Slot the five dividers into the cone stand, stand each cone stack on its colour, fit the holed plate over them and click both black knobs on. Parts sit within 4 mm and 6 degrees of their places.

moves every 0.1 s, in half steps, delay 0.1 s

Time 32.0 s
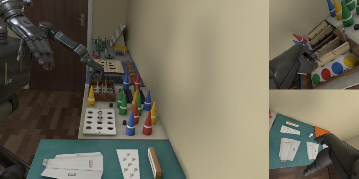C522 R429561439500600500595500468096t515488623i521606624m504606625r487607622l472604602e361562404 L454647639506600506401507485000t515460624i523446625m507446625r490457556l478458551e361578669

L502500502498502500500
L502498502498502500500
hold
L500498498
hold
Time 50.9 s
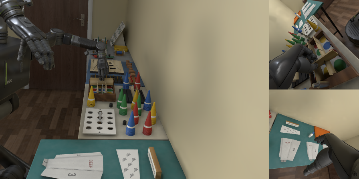C522 R429561439500600500595500468096t515488623i521606624m504606625r487607622l472604602e361562404 L460648650517599496487506599000t513460625i523447625m505446625r490457556l478458551e378587669

L500500494
L500500494
L500500498
L500502502
L500502504500502500500
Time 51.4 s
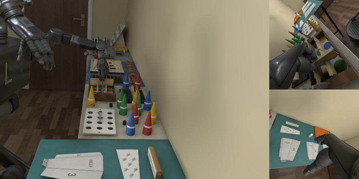C522 R429561439500600500595500468096t515488623i521606624m504606625r487607622l472604602e361562404 L460649649517599496486506599000t513460625i523447625m505446625r490457556l478458551e378587669

hold
L498500500
L496500496
L496502494
L497500492
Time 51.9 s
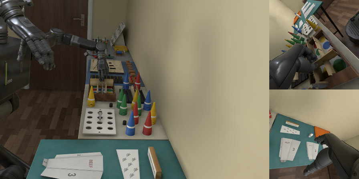C522 R429561439500600500595500468096t515488623i521606624m504606625r487607622l472604602e361562404 L460650649517599496487506599000t513460625i523447625m505446625r490457556l478458551e378587669

L498500496
L498500502
L498502504500498500500t502479491
L498500506
L498500500
